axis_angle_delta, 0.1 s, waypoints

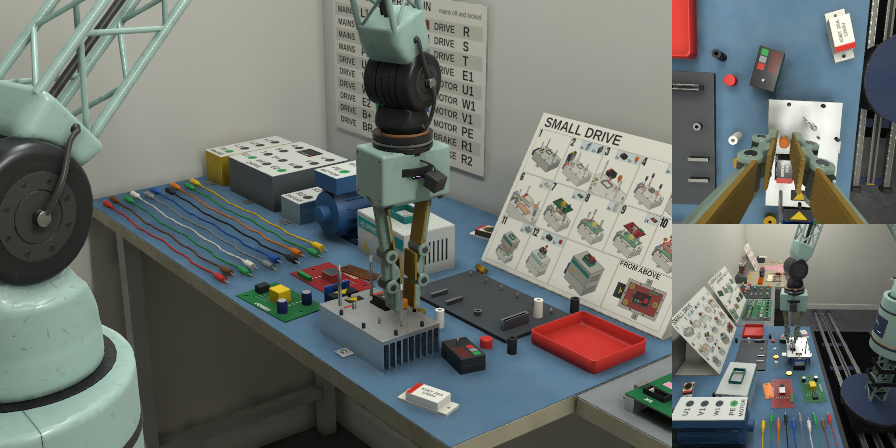R 673 172 86, 0 0 -100, -99 11 0, 20. Base. Camera -235 -977 734, 53 78 -34, 82 -57 -3

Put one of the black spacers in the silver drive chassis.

position: 0.0 0.0 2.8; gripper: 2.0
base: 0.0 0.0 0.0
